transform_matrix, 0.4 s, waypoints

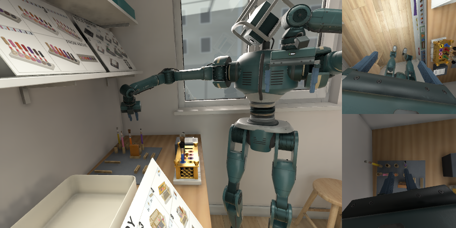R 342 -666 239, -41 -29 -87, -58 82 0, 28. L 402 112 432, 0 0 -100, 0 -100 0, 110. Base. Camera 1093 108 517, -81 -54 -24, -54 84 -6
right matrix: -0.707 -0.578 -0.408 0.342 -0.499 0.816 -0.292 -0.666 0.502 -0.003 -0.865 0.239; gripper: 0.028
left matrix: 1.000 0.002 0.001 0.402 0.002 -1.000 0.000 0.112 0.001 0.000 -1.000 0.432; gripper: 0.110
base: 0.000 0.000 0.000

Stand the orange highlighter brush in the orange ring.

right matrix: -0.542 -0.780 -0.314 0.358 -0.675 0.626 -0.391 -0.699 0.502 0.000 -0.865 0.207
